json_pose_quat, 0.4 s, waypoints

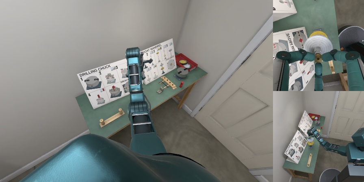R 452 441 272, 1 1 -100, -82 -57 -1, 18, tips 0 -18 136, 15 8 135, -15 8 135. Base. Head 46 52. Camera 81 53 825, 42 44 -79, 72 -69 0
{"arm": {"position": [0.452, 0.441, 0.272], "rotation": [0.005, -0.886, 0.464, -0.001], "gripper": 0.018, "thumb": [0.000, -0.018, 0.136], "index": [0.015, 0.008, 0.135], "middle": [-0.015, 0.008, 0.135]}, "base": [0.000, 0.000, 0.000], "head": [0.806, 0.913]}

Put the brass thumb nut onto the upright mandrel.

{"arm": {"position": [0.451, 0.441, 0.277], "rotation": [-0.001, -0.886, 0.464, 0.001], "gripper": 0.003, "thumb": [0.000, -0.014, 0.134], "index": [0.010, 0.006, 0.133], "middle": [-0.010, 0.006, 0.133]}, "base": [0.000, 0.000, -0.001]}
